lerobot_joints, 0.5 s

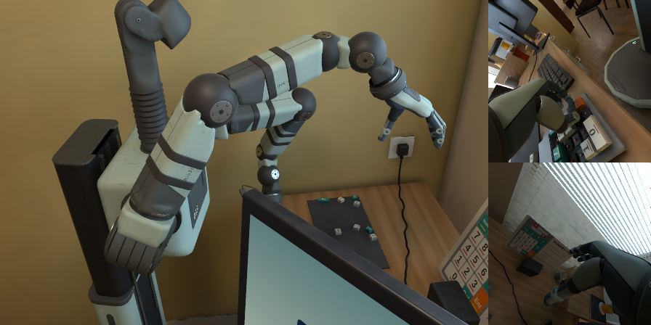R joints 155 -15 32 59 39 -54 -4, 562 14 564, 0 0 -100, 100 0 0, 81, tips 13 -10 103, 18 89 104, 3 90 105, -11 90 102. L joints 94 27 -28 118 -62 3 -122, 253 271 25, 1 0 -100, -26 97 0, 0, tips 15 -34 89, 17 -42 90, 6 -36 56, -8 -34 51. Torso joints 736. Base. Camera 402 -822 1065, -16 81 -56, 99 16 -6
{"right_j1.pos": 155.2, "right_j2.pos": -15.1, "right_j3.pos": 32.3, "right_j4.pos": 59.1, "right_j5.pos": 38.6, "right_j6.pos": -53.9, "right_j7.pos": -4.2, "right_grip.pos": 100, "right_thumb_x.pos": 12.5, "right_thumb_y.pos": -10.3, "right_thumb_z.pos": 103.3, "right_index_x.pos": 17.8, "right_index_y.pos": 89.0, "right_index_z.pos": 104.3, "right_middle_x.pos": 3.3, "right_middle_y.pos": 89.6, "right_middle_z.pos": 105.3, "right_ring_x.pos": -10.6, "right_ring_y.pos": 89.9, "right_ring_z.pos": 102.2, "left_j1.pos": 94.1, "left_j2.pos": 26.8, "left_j3.pos": -28.3, "left_j4.pos": 117.7, "left_j5.pos": -61.9, "left_j6.pos": 3.4, "left_j7.pos": -122.1, "left_grip.pos": 0, "left_thumb_x.pos": 14.5, "left_thumb_y.pos": -33.5, "left_thumb_z.pos": 89.1, "left_index_x.pos": 17.3, "left_index_y.pos": -41.7, "left_index_z.pos": 89.8, "left_middle_x.pos": 5.7, "left_middle_y.pos": -36.4, "left_middle_z.pos": 56.3, "left_ring_x.pos": -8.3, "left_ring_y.pos": -34.0, "left_ring_z.pos": 50.8, "t1.pos": 735.7, "forward.pos": 0.0, "left.pos": 0.0, "turn_left.pos": 0.0}

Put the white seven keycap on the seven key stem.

{"right_j1.pos": 155.3, "right_j2.pos": -15.0, "right_j3.pos": 32.3, "right_j4.pos": 59.1, "right_j5.pos": 38.6, "right_j6.pos": -54.0, "right_j7.pos": -4.2, "right_grip.pos": 100, "right_thumb_x.pos": 12.5, "right_thumb_y.pos": -10.3, "right_thumb_z.pos": 103.3, "right_index_x.pos": 17.8, "right_index_y.pos": 89.0, "right_index_z.pos": 104.3, "right_middle_x.pos": 3.3, "right_middle_y.pos": 89.6, "right_middle_z.pos": 105.3, "right_ring_x.pos": -10.6, "right_ring_y.pos": 89.9, "right_ring_z.pos": 102.2, "left_j1.pos": 101.1, "left_j2.pos": 24.2, "left_j3.pos": -30.2, "left_j4.pos": 111.7, "left_j5.pos": -60.2, "left_j6.pos": -3.4, "left_j7.pos": -111.5, "left_grip.pos": 13, "left_thumb_x.pos": 14.2, "left_thumb_y.pos": -22.4, "left_thumb_z.pos": 92.0, "left_index_x.pos": 14.9, "left_index_y.pos": -55.6, "left_index_z.pos": 91.7, "left_middle_x.pos": 5.8, "left_middle_y.pos": -36.2, "left_middle_z.pos": 59.4, "left_ring_x.pos": -8.3, "left_ring_y.pos": -34.2, "left_ring_z.pos": 55.0, "t1.pos": 735.8, "forward.pos": 0.0, "left.pos": 0.0, "turn_left.pos": 0.0}
